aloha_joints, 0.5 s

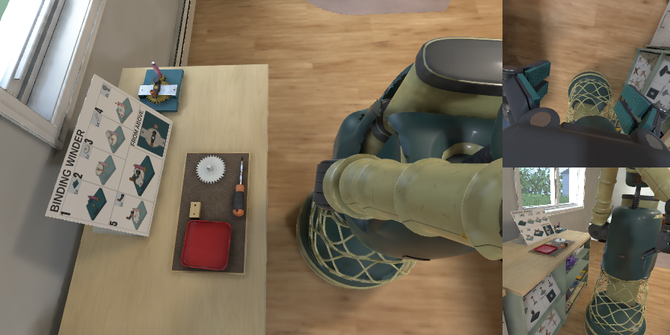R joints 163 -9 46 109 -8 -53 51, 502 193 941, 0 0 -100, 0 -100 0, 112. Torso joints 405. Base. Camera 324 -351 1668, -35 -14 -93, -17 98 -8
[2.844, -0.149, 0.802, 1.911, -0.140, -0.923, 0.891, 1.00, 0.405, 0.000, 0.000, 0.000]

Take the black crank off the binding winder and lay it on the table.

[2.845, -0.149, 0.802, 1.912, -0.140, -0.922, 0.892, 1.00, 0.405, 0.000, 0.000, -0.300]
